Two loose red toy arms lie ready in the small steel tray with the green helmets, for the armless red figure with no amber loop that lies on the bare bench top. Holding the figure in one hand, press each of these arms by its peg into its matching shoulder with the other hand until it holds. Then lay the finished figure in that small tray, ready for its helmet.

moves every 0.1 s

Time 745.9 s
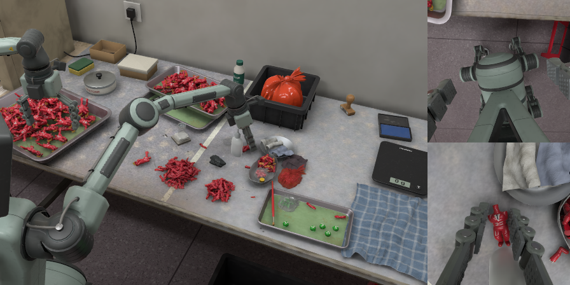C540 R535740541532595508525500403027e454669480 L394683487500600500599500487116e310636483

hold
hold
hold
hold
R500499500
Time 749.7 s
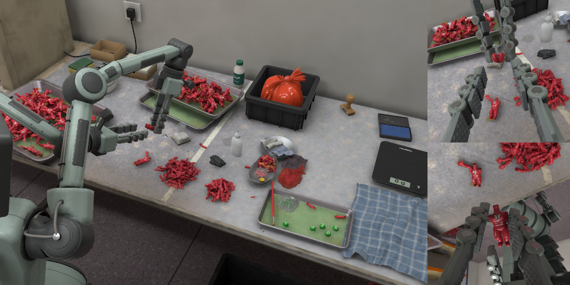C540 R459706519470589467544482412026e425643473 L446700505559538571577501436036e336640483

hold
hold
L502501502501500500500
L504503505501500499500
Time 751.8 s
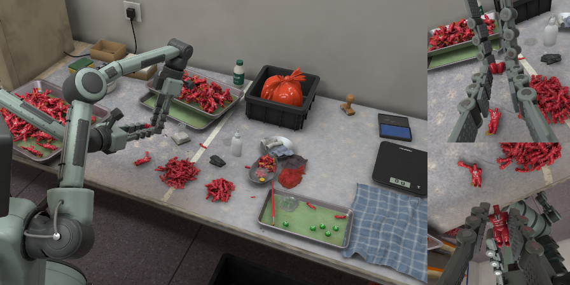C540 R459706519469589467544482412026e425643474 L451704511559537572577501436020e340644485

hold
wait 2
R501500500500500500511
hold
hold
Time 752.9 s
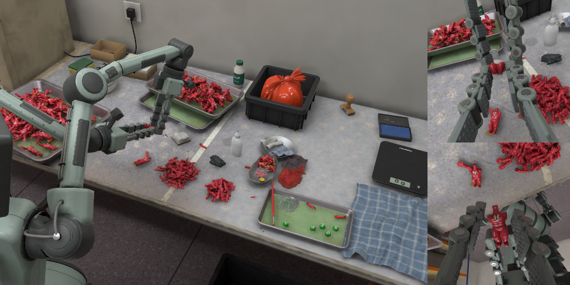C540 R459705519469589466544482412037e425643473 L451704511559537572577501436020e340644485

R506489505500500500476
R510486508500500498500
R515488507500501494500
R519493501501502488500
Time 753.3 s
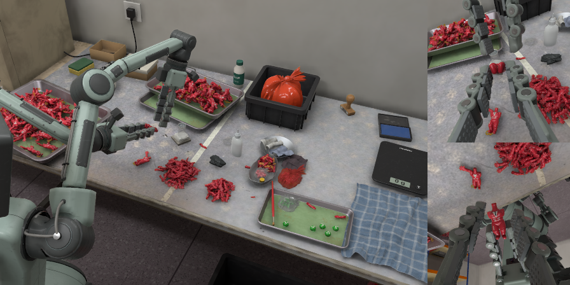C540 R463700522473590467543480412037e429645474 L451704511559537572577501436020e340644485

R526497495502502484500e489493496
R533498490502501483500e488492495
R541501485502502483500e490494496
R546504482502502484500e492495497
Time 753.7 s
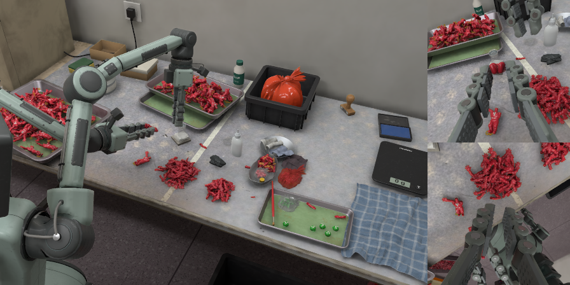C540 R478700518495595470534473410013e425642472 L451704511559537572577501436020e340644485

R548505480502502485500e495497498
R548506479503502486500e497498499
R548507479503501487500e501499499
R548507479502501488500e504499499
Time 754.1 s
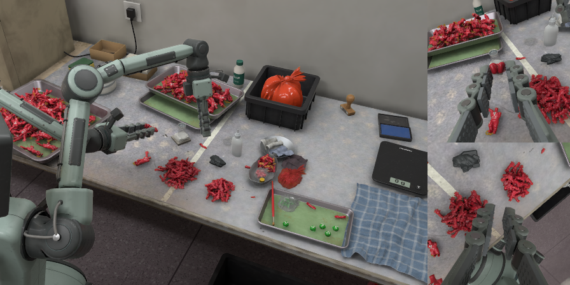C540 R499702509514596474526471408013e424641472 L451704511559537572577501436020e340644485

R547508478502501488500e506500500
R547510478503501489500
R547510478503501489500
R547510478503501489500
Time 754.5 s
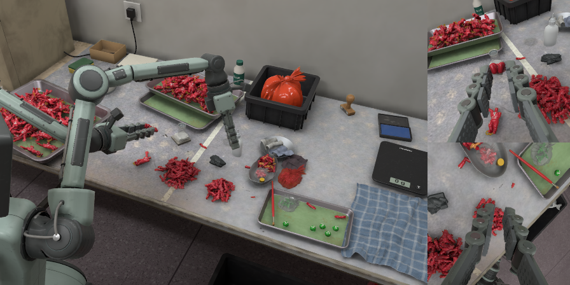C540 R520706499529593477519471406013e428641472 L451704511559537572577501436020e340644485

R547510478503501490500
R547511477503501490500e517502500
R546512477504501489500e518502499
R546512478504501489500e519504499
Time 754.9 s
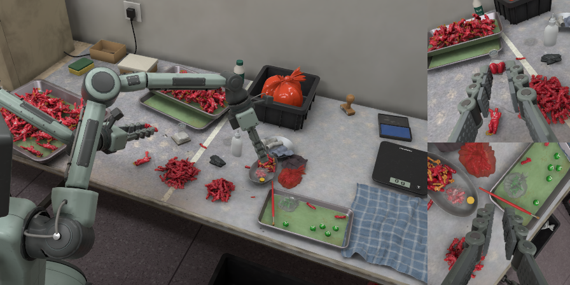C540 R541710489542589481513474404013e436642472 L451704511559537572577501436020e340644485

R545513478504501490500e521505500
R546514477504501490500e522506499
R545514477505501489500e524507498
R545515477505501488500e525507496
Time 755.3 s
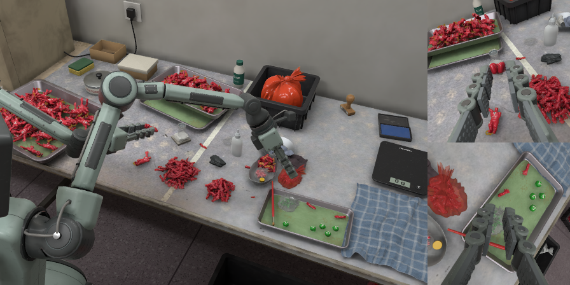C540 R561716480555582486508478403013e446645471 L451704511559537572577501436020e340644485

R544516478505501488500
R544519478506501488500
R543521478507500487500
R540523479508500485500
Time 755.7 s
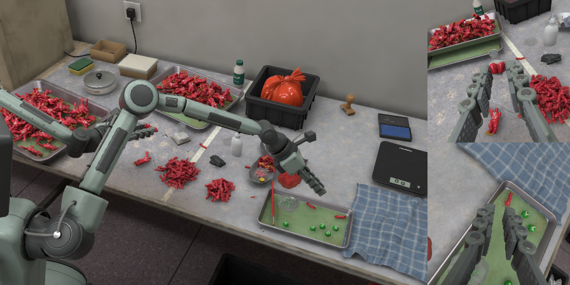C540 R580724470569572492503486401013e459648468 L451704511559537572577501436020e340644485

R535523481508500485500
R527524485508500485500
R518522490508500487500
R511516494506500490500
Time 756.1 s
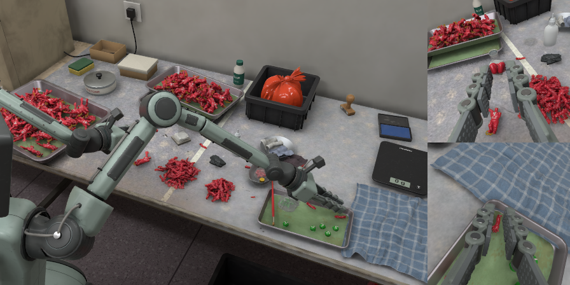C540 R593733463583556499501497400013e472651461 L451704511559537572577501436020e340644485

R505509497504500494500
hold
hold
R500500500
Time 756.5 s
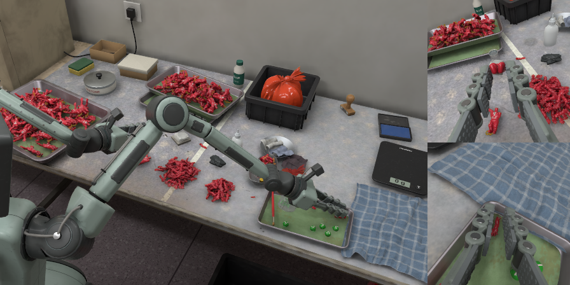C540 R594736462586551501501500400013e475651459 L451704511559537572577501436020e340644485

hold
R500502500
R500505500
R501508499500499500500
R501508499
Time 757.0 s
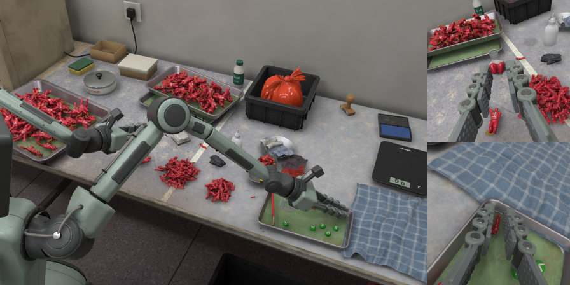C540 R594738462586551501502500400013e476652458 L451704511559537572577501436020e340644485

R500507500
R500507500 L500500500
R500505500
R500502500
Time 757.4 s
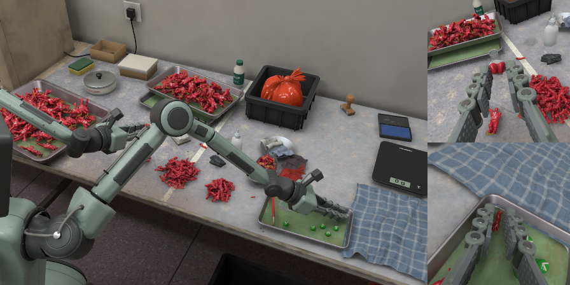C540 R594740462586551502502500400013e477653458 L451704511559537572577501436020e340644485

hold
R500502500500500501486
hold
hold
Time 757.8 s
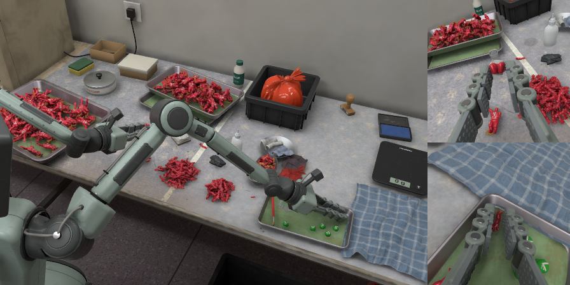C540 R594740462586551502502500400011e477653458 L451704511559537572577501436020e340644485

hold
hold
hold
R500501501500500500500
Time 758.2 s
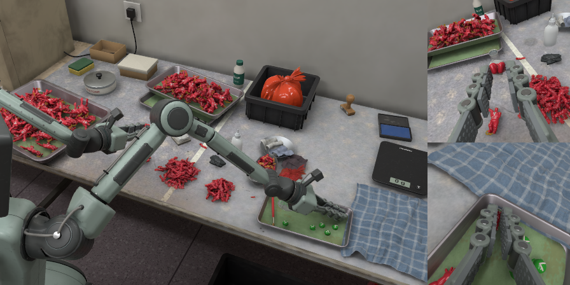C540 R594740462586551502502500400005e477653458 L451704511559537572577501436020e340644485

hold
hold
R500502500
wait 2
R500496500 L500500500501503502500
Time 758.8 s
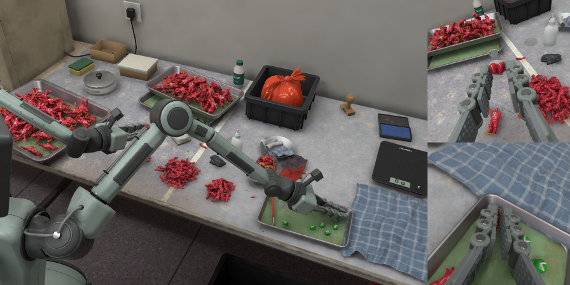C540 R594740462586551502502500400005e477653458 L451704511559537572577501436020e340644485

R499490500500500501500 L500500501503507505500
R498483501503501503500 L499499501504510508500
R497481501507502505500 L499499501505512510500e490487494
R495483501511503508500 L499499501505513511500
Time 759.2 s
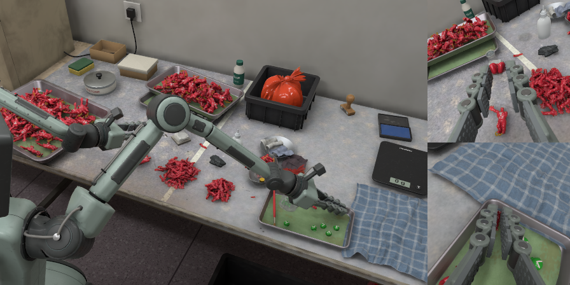C540 R593734462584555503500505400006e476647455 L451703512564540566567513427020e336641484

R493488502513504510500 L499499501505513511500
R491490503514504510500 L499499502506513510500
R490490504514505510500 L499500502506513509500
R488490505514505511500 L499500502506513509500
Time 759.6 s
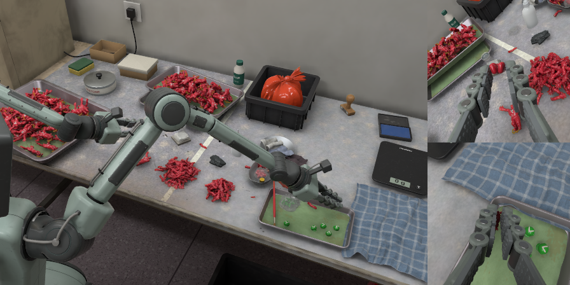C540 R589729464575566511491525404007e476638446 L451703512570545556547529417020e332636482

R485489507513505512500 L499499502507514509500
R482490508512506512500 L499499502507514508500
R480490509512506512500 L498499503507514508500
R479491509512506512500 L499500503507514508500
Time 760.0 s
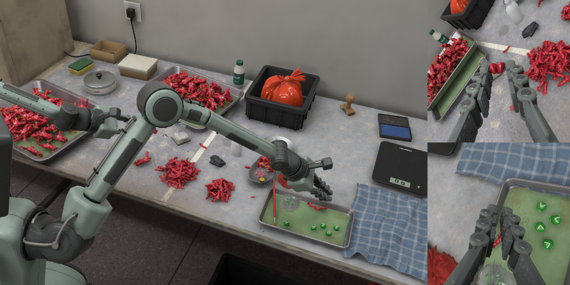C540 R582725467563575518477541412003e473632442 L450703513575549545524543413020e330632478

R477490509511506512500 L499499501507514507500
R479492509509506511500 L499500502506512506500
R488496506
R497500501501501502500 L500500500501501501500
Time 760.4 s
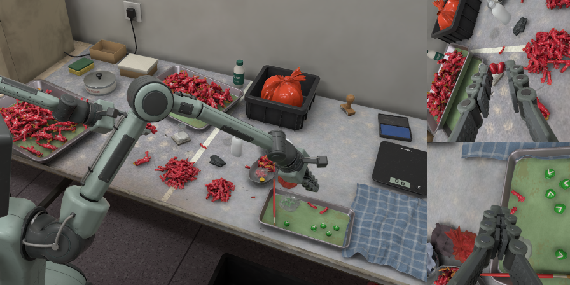C540 R573721470554581524464548420000e469628441 L450703514577552536506551414020e331628474

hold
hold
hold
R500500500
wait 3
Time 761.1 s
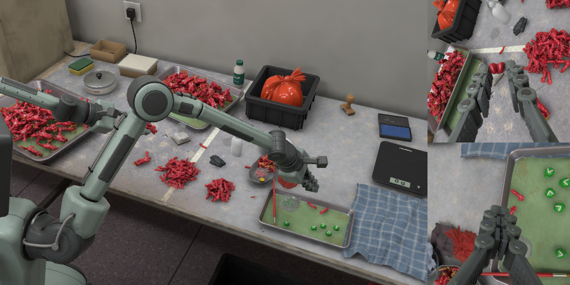C540 R573721470553581524464547420000e469628442 L450703514577552537506551414020e331628474

hold
R500499500498498497513
R500498500496496494500
R500497500493494491500
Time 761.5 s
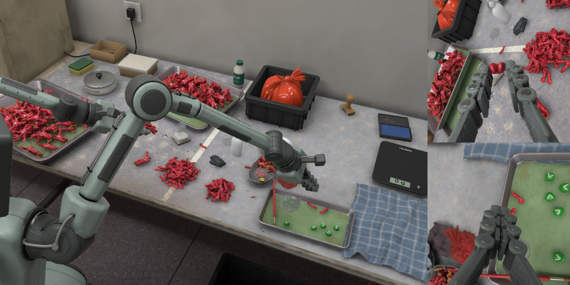C540 R573720470557579523470546416000e468628441 L450703514577552537506551414020e331628474

R501497500492493489500
R503500499492492488500
R504502499493491488500
R504503498493490488500
